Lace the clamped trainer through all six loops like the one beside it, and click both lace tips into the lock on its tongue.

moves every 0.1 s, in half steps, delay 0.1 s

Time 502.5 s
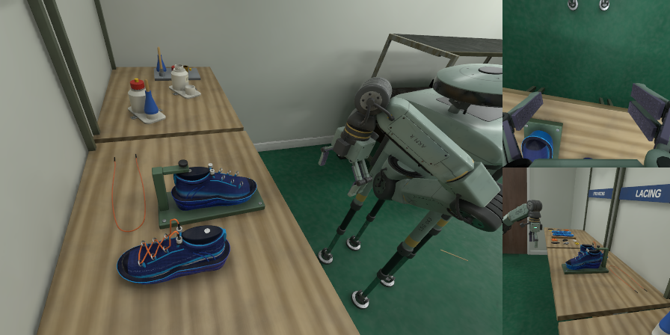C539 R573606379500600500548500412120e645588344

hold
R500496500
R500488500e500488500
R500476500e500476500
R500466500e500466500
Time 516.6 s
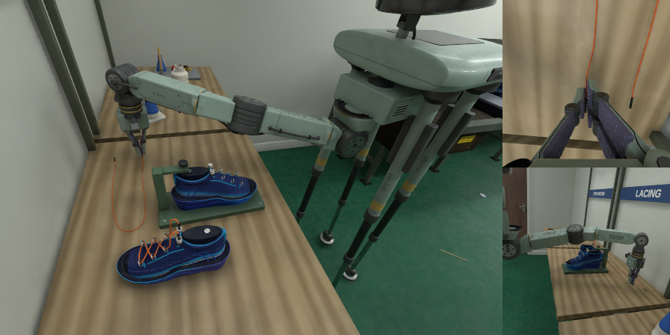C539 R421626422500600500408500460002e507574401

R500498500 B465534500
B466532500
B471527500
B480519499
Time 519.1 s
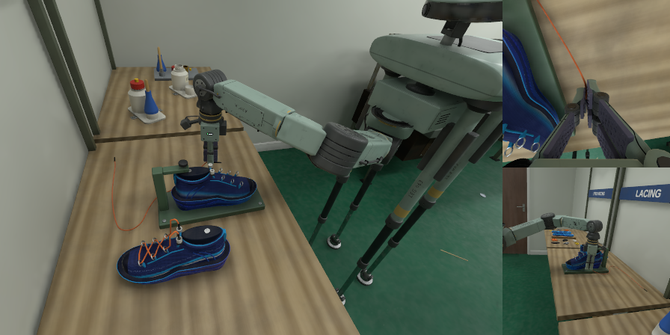C539 R482620408499600499500501600002e556568357

R562492499500594498500
R565490505500592498500
R568490511500592498500
R566490511500590498500
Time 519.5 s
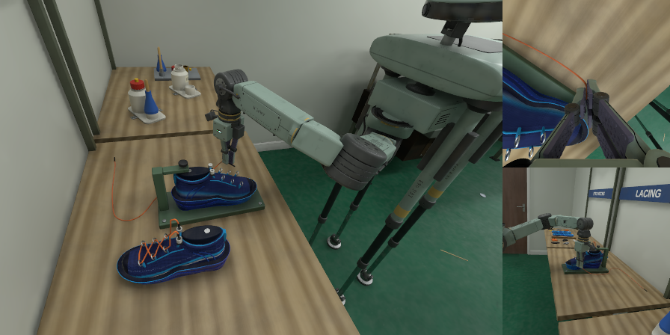C539 R495618408499600499564501577002e564570350

R559490504500590498500
R552488495502594498500e528504479
R534486478500598498500e528500481
R522484461500606498500e536492480
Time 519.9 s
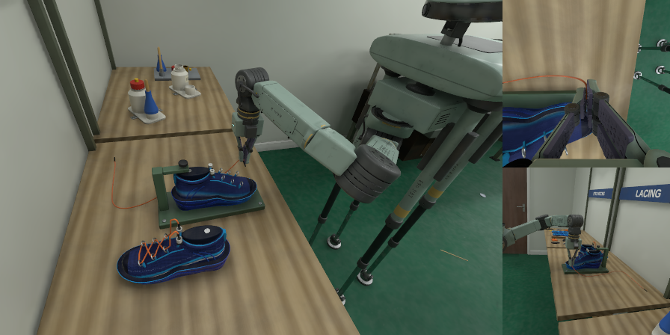C539 R508615409499600500598501520002e570572345

R514484446500608498500e538500478
R514482440500598498500e544490479
R512488444500570500500e544488481
R510494457498534500500
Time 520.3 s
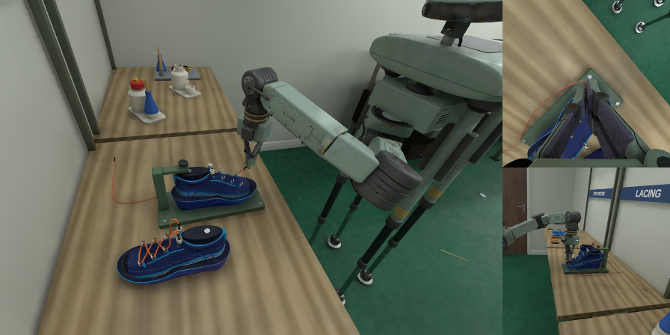C539 R512612399500600500584500446002e578571340

R508500465498512502500
R507504471496504504500
R507508473497500506500
R506510479497500506500
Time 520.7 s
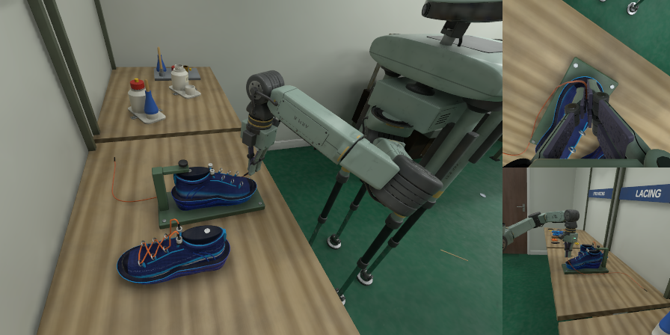C539 R514611390498600499575501433002e585571337

R504514483495500509500
R503518488495500509500
hold
hold
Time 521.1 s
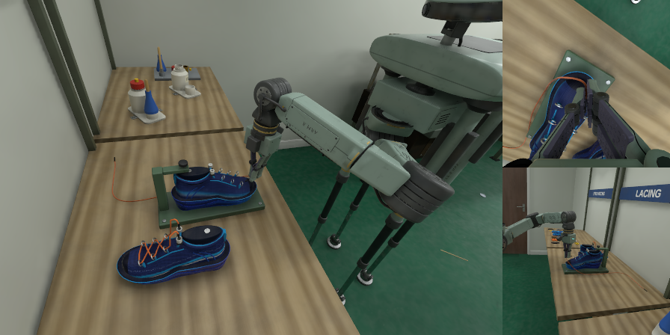C539 R515614387492600496574503433002e589573335

R500500500
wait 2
R496502498
R492502497
R489500495
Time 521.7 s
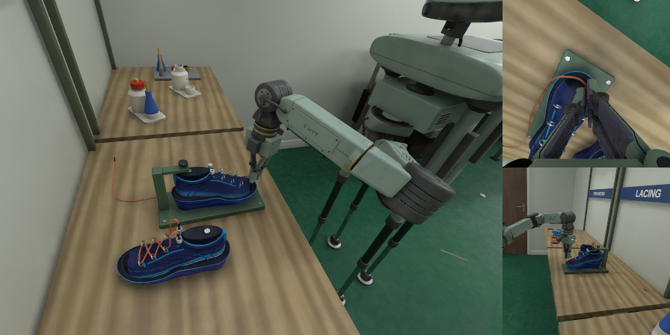C539 R515615386492600496575503433002e590573334

R491500495
R491500495
R491500495500498502500
R491500495502492504500
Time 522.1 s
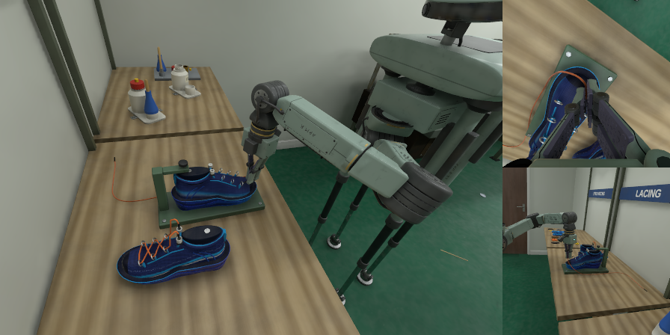C539 R513615385492600496574503433002e589574335

R493500495503484506500
R491498495501476506500
R492498497497470506500
R492500499497466508500
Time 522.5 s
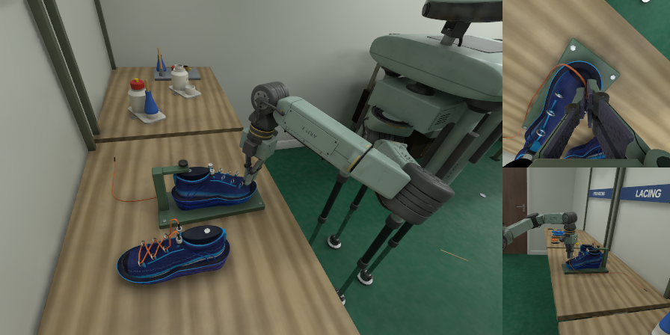C539 R511615384489599496581507442002e589573335

R492502501499464510500
R494500499505464512500
R494498497511464511500
R493498495513464511500
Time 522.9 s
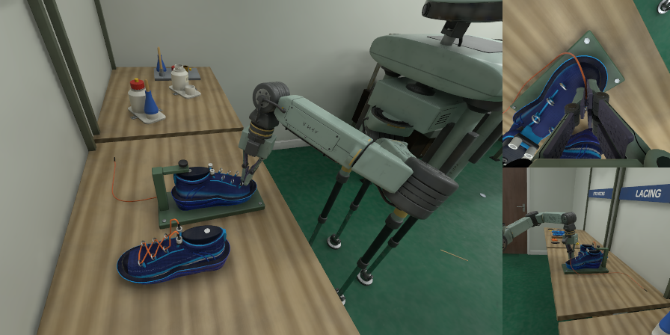C539 R510615384484598492593512465002e590571335

R493498495509464509500
R493496495507466505500
R493496493506470503500
R495498494504482502500
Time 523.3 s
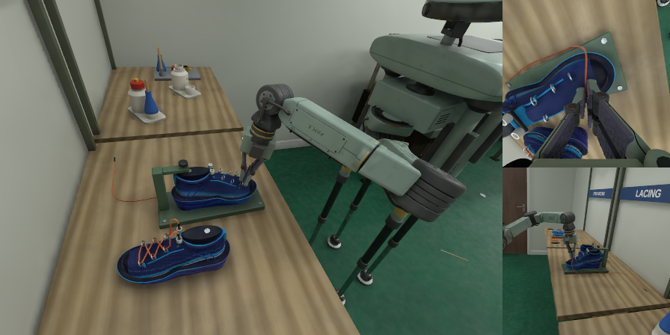C539 R508614383479598494598520492002e593571334

hold
hold
R500500500500500500500
hold
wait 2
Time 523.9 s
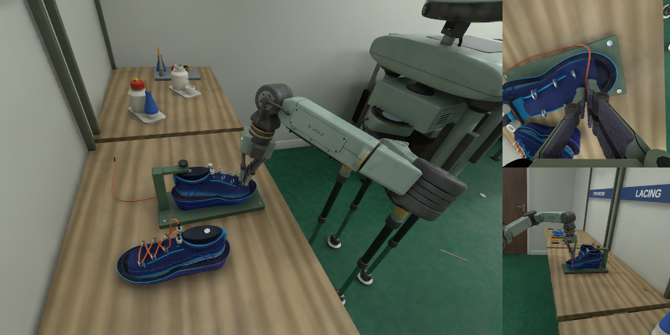C539 R508614383479598495598521501002e593570334

R500500498500500500510
R500500498500500500504
hold
hold
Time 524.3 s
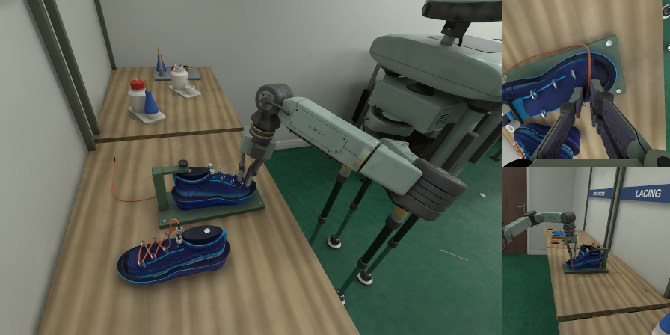C539 R508614383480598495598521501010e593570334

hold
R500496498
R500488498498500500500
R502474498
R504462500
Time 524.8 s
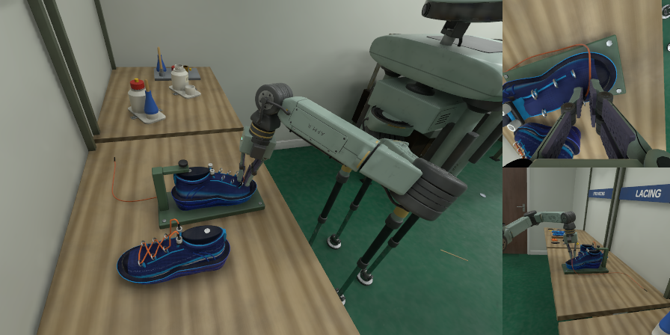C539 R508613383480598495598520501010e593570334

R504462502
R504470500500496500500
R504482496504480498500
R503492492509460493500
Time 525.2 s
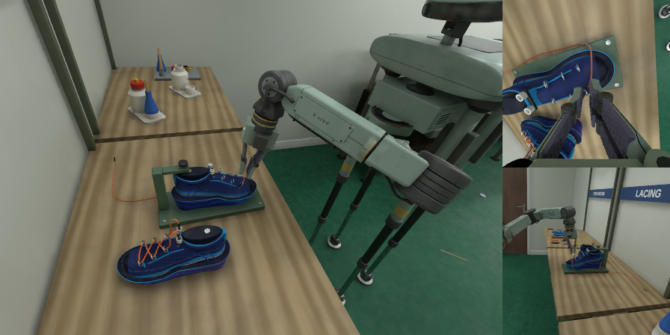C539 R509606383479598494598521502010e594566336

R503498490515436490500
R503500488517418488500
R504500483515402486500e493482511
R504500481513394487500e486498505
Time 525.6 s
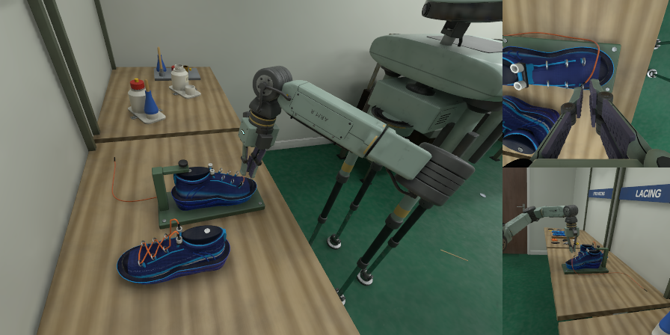C539 R510605380488599497588512545010e593562337

R504500481511396487500e493490507
R502500482507398489500e501478510
R502500484506408495500e504502498
R503500486506414503500e515512488
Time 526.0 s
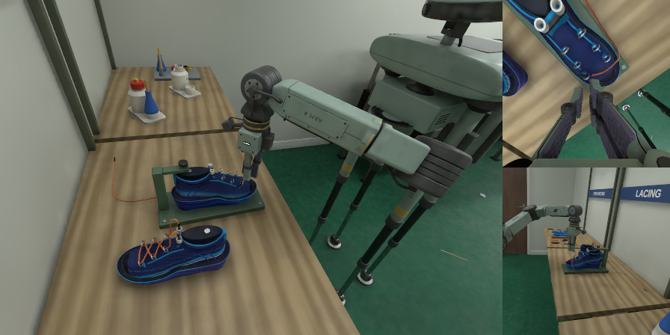C539 R510605376499600500532501595010e592559339

R503502486513418511500e538514482
R503500486522416518500e553536470
R503502486533416523500e569552465
R501504486541416524500e583550467
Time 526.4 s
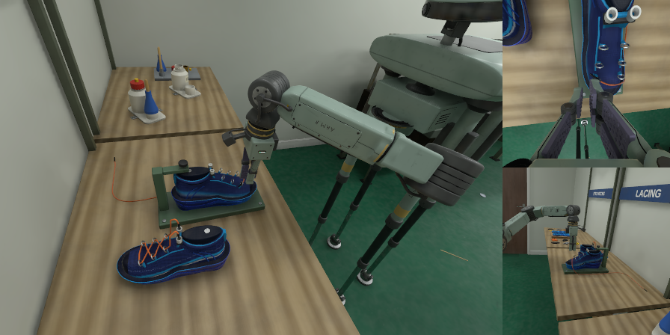C539 R511605373490599507471490595010e598564335

R501502488545424523500e586546475
R501502490546432521500e582552479
R499504490544446517500
R497506490537460512500
